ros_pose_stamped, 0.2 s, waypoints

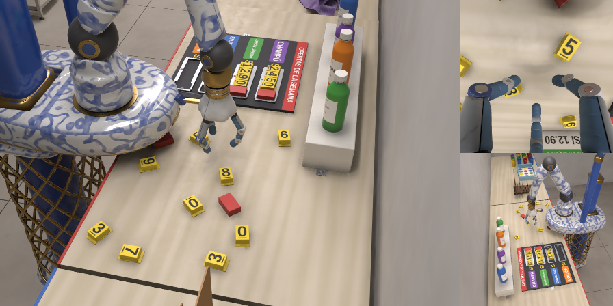R 347 -2 69, -1 1 -100, 46 89 1, 61, tips 0 -39 147, 33 19 147, -33 19 147. Base. Camera 601 -959 945, -17 71 -68, 97 22 0
pose: {position: {x: 0.3469, y: -0.0018, z: 0.0692}, orientation: {x: -0.238, y: -0.971, z: -0.005, w: 0.007}}
gripper: {position: 0.0608}
thumb: {thumb_x: 0.0000, thumb_y: -0.0386, thumb_z: 0.1467}
index: {index_x: 0.0332, index_y: 0.0189, index_z: 0.1467}
middle: {middle_x: -0.0332, middle_y: 0.0192, middle_z: 0.1468}
base: {forward: 0.0000, left: 0.0000, turn_left: 0.000}

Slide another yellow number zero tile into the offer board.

pose: {position: {x: 0.3444, y: -0.0685, z: 0.0689}, orientation: {x: -0.286, y: -0.958, z: -0.001, w: 0.004}}
thumb: {thumb_x: 0.0000, thumb_y: -0.0390, thumb_z: 0.1467}
index: {index_x: 0.0339, index_y: 0.0189, index_z: 0.1469}
middle: {middle_x: -0.0331, middle_y: 0.0192, middle_z: 0.1468}
